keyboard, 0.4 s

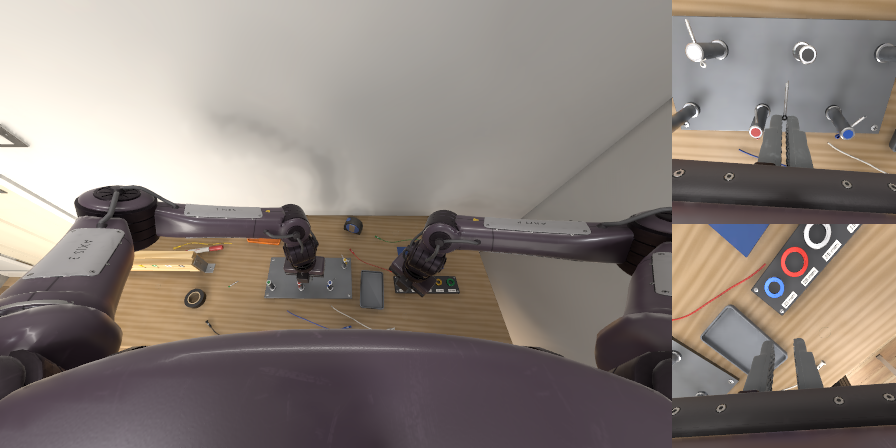R 202 672 207, 0 100 0, 71 0 -71, 19. L -90 702 244, -1 100 0, 100 1 -8, 4. Base. Head 0 57. Camera 786, 0 84 54, 100 0 0

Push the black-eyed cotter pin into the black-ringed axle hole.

L> d7 f10 w8 e6 x4
